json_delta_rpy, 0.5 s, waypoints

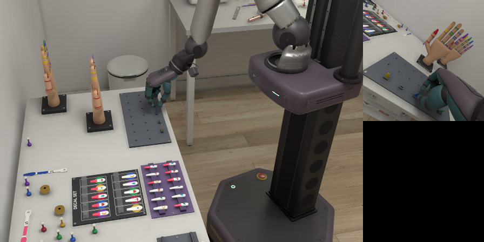R 442 -179 809, 12 -2 -99, 96 -23 12, 4, tips 15 33 124, 16 61 125, 6 43 74, -10 40 66, -21 39 59. Base. Camera 922 966 1629, -37 -72 -58, -90 44 1

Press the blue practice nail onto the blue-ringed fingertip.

{"arm": {"position": {"x": 0.0, "y": -0.1, "z": -10.5}, "thumb": {"thumb_x": 0.0, "thumb_y": 0.1, "thumb_z": 0.0}, "index": {"index_x": 0.0, "index_y": 0.1, "index_z": 0.1}, "middle": {"middle_x": -0.4, "middle_y": 0.1, "middle_z": -0.5}, "ring": {"ring_x": 0.0, "ring_y": 0.1, "ring_z": 0.2}, "little": {"little_x": 0.3, "little_y": 0.0, "little_z": 0.0}}}
